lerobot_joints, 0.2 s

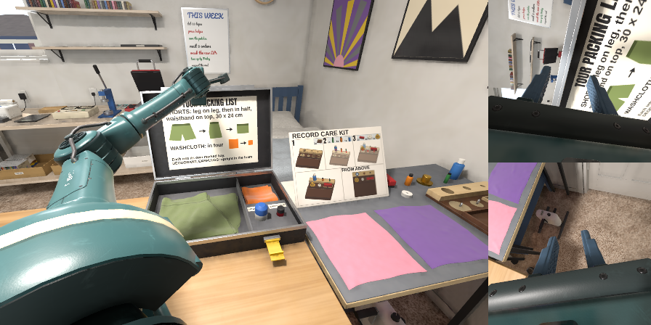R joints 84 68 -66 136 63 -86 66, 443 -243 1071, 67 1 -74, 0 -100 -2, 36. L joints 74 84 -52 77 23 -60 -33, 472 778 1211, 48 84 -23, -11 -20 -97, 57. Torso joints 380. Base. Head 50 28. Camera 88 70 1336, 57 68 -47, 77 -64 0
{"right_j1.pos": 83.8, "right_j2.pos": 68.1, "right_j3.pos": -66.2, "right_j4.pos": 136.2, "right_j5.pos": 63.3, "right_j6.pos": -86.5, "right_j7.pos": 65.8, "right_grip.pos": 33, "left_j1.pos": 73.5, "left_j2.pos": 84.4, "left_j3.pos": -51.6, "left_j4.pos": 76.6, "left_j5.pos": 23.1, "left_j6.pos": -60.3, "left_j7.pos": -33.4, "left_grip.pos": 52, "t1.pos": 379.7, "forward.pos": 0.0, "left.pos": 0.0, "turn_left.pos": 0.0, "pan.pos": 49.9, "tilt.pos": 27.9}

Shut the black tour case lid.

{"right_j1.pos": 83.8, "right_j2.pos": 68.1, "right_j3.pos": -66.2, "right_j4.pos": 136.2, "right_j5.pos": 63.3, "right_j6.pos": -86.5, "right_j7.pos": 65.8, "right_grip.pos": 33, "left_j1.pos": 73.8, "left_j2.pos": 83.8, "left_j3.pos": -51.5, "left_j4.pos": 75.2, "left_j5.pos": 23.0, "left_j6.pos": -59.6, "left_j7.pos": -34.1, "left_grip.pos": 49, "t1.pos": 379.7, "forward.pos": 0.0, "left.pos": 0.0, "turn_left.pos": 0.0, "pan.pos": 49.8, "tilt.pos": 27.9}
